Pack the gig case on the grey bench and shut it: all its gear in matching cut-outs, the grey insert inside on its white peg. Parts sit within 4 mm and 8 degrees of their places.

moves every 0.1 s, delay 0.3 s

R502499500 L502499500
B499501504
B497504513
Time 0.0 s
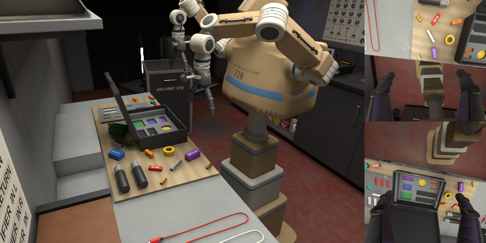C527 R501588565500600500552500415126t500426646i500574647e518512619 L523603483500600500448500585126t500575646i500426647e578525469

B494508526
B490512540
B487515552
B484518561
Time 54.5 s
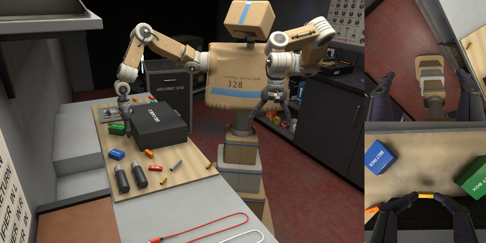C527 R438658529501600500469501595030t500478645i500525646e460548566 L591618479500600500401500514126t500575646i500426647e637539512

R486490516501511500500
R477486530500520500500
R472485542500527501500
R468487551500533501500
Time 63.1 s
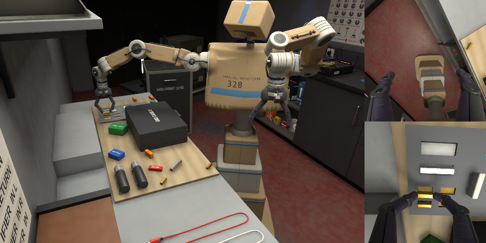C527 R391661605500600500594500534030t500476645i500523646e450570599 L591618478500600500401500514126t500575646i500426647e637539512

R502503501
R502507500
R502509500
R501507501
R501504501
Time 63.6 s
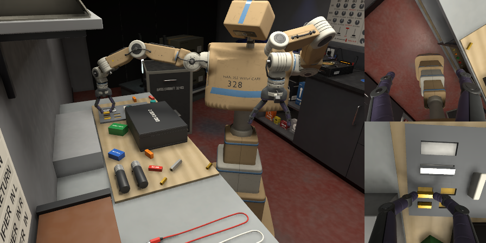C527 R391663604500600500594500534030t500476645i500523646e449571598 L591618479500600500401500514126t500575646i500426647e637539512

R502502501
hold
hold
hold
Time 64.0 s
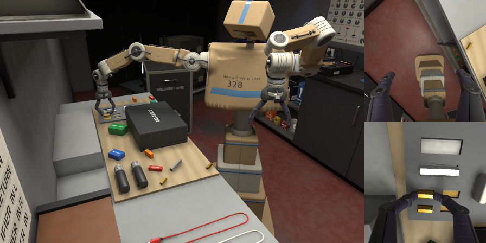C527 R391665604500600500594500534030t500476645i500523646e449573598 L591618479500600500401500514126t500575646i500426647e637539512

R502499501t500507498i500489497
Rt500499500i500499500
Rt500498500i500502500
R502496501t500496500i500504500
R502490501t500490500i500511500
R503482499500499500500t500481500i500520500
R507480491500495500500t500484501i500517501
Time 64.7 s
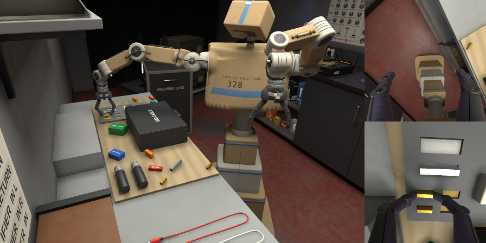C527 R391666604500600500594500534034t500474645i500525646e449574598 L591618479500600500401500514126t500575646i500426647e637539512

R513481482500489500500i500511500
R521483468500481500500i500504500
R527485457500475500500
R531486449500471500500
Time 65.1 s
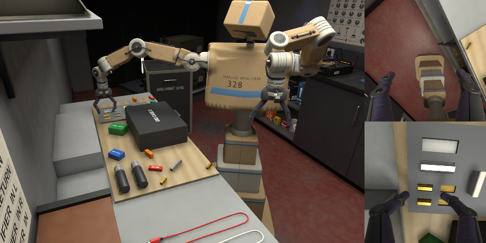C527 R393659600500600500591500541070t500456646i500543647e451565598 L591618479500600500401500514126t500575646i500426647e637539512

R532487447500470499500
R532488447499471499500
R532489449499473499500
R530490454499475499500
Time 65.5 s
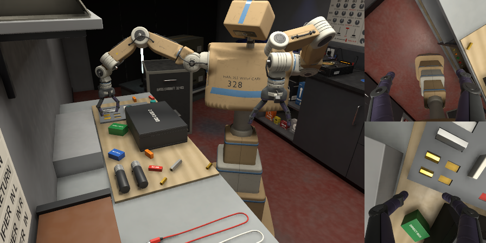C527 R403654583499600501572500569072t500455646i500544646e454555595 L591618478500600500401500514126t500575646i500426647e637539512

R527491460499478499500
R519494474499486500500
R512496485499492500500
R506497493500496500500
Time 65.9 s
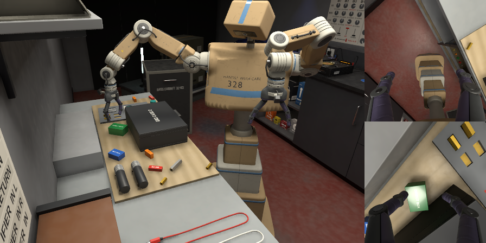C527 R415650562500600501541500591072t500455646i500544646e458546588 L591618478500600500401500514126t500575646i500426647e637539512

R503498497500498499500
R502498500
R502498501499500500500
hold
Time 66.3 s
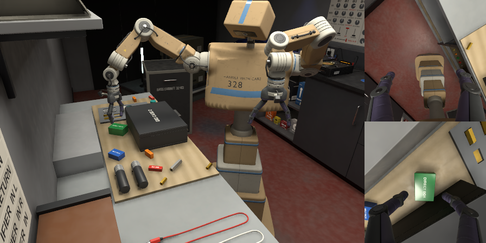C527 R420649556500600501530499595072t500455646i500544646e459544584 L591618479500600500401500514126t500575646i500426647e637539512

hold
hold
hold
hold
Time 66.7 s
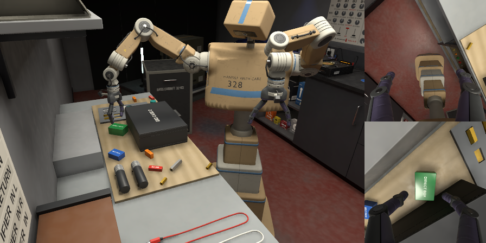C527 R420649556500600500530500595072t500455646i500544646e459544584 L591618478500600500401500514126t500575646i500426647e637539512

R500499502
hold
R501498501
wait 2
R501507501
R501517500500501500500
R501524500
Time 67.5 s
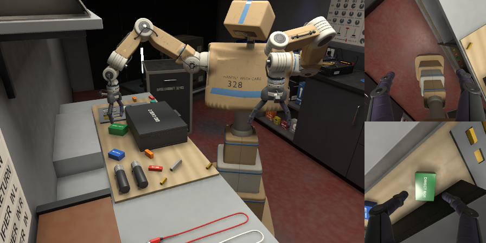C527 R420649556500600500530500595072t500455646i500544646e459544584 L591618479500600500401500514126t500575646i500426647e637539512

R502524500
R502518501
R502509501
R502502501
